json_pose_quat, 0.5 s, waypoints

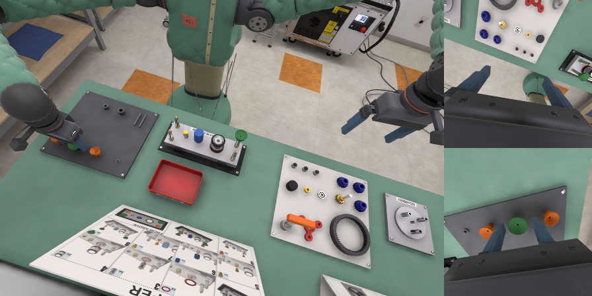R 768 -285 37, 0 0 -100, -16 -99 0, 56. L 688 532 273, 0 0 -100, 0 -100 0, 110. Base. Camera 1011 140 678, -45 6 -89, -14 98 13
{"right": {"position": [0.768, -0.285, 0.037], "rotation": [0.002, 0.997, -0.081, -0.001], "gripper": 0.056}, "left": {"position": [0.688, 0.532, 0.273], "rotation": [0.001, 1.000, 0.000, -0.001], "gripper": 0.110}, "base": [0.000, 0.000, 0.000]}

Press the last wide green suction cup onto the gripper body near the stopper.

{"right": {"position": [0.767, -0.285, 0.027], "rotation": [0.001, 0.997, -0.081, 0.000]}, "left": {"rotation": [0.000, 1.000, 0.000, -0.001]}}
